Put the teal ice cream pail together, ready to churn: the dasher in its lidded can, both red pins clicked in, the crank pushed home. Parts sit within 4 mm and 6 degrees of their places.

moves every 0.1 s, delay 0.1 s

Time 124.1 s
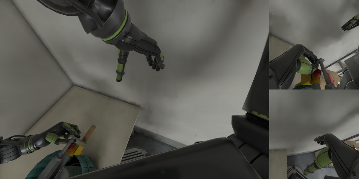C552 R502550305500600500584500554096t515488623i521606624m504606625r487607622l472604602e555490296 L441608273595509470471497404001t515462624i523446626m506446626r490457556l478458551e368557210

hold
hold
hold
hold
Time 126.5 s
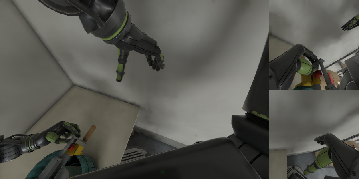C552 R502550305500600500584500554096t515488623i521606624m504606625r487607622l472604602e555490296 L441608274595509470470497405006t515465624i523445626m506444625r490457556l478458551e368557211

Lt500503500i500495500r500501504l501501504
Lt500503500i500500499r500503504l501502504
L500499498r500503504l500501504
L499499499t500504501i501501500m501500500r500500503
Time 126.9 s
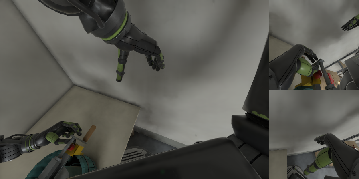C552 R502550305500600500584500554096t515488623i521606624m504606625r487607622l472604602e555490296 L441608274595509470470497405014t515467624i523438626m506438626r490458560l479460555e368557211

L496498501r500499503l500499503
L492498502r500500502l501500502
L487498504t500503501r500500502
L482497506t500498500
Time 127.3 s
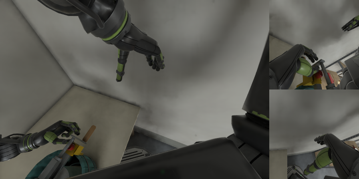C552 R502550305500600500584500554096t515488623i521606624m504606625r487607622l472604602e555490296 L439608274595509470470497405017t515470625i524439626m507438625r490459564l478461559e368557211

L481497507r500500501
L482497507
L486497506t500498500
L491498504
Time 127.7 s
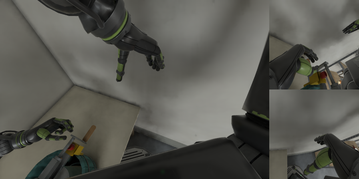C552 R502550305500600500584500554096t515488623i521606624m504606625r487607622l472604602e555490296 L431607278595509470470497405015t515469625i524439626m507438625r490459566l479461560e368557211

L496498501
L499498500
hold
hold
